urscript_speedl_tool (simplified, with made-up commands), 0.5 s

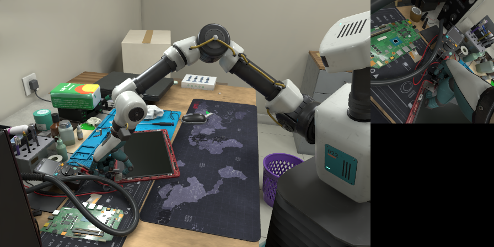R -192 551 674, 22 97 -4, -97 22 -12, 33, tips 16 14 110, 15 80 111, 6 43 74, -10 40 66, -22 39 60. Camera 560, 1 47 88, 100 -3 0

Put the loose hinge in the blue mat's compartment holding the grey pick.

speedl(in_tool([-0.001, 0.003, 0.013, 0.00, 0.00, 0.00]), a=5)
rq_move(184)
set_thumb([0.002, 0.008, -0.006])
set_index([0.001, -0.010, -0.005])
set_middle([0.000, 0.000, 0.000])
set_ring([0.000, 0.000, 0.000])
set_little([0.000, 0.000, 0.000])
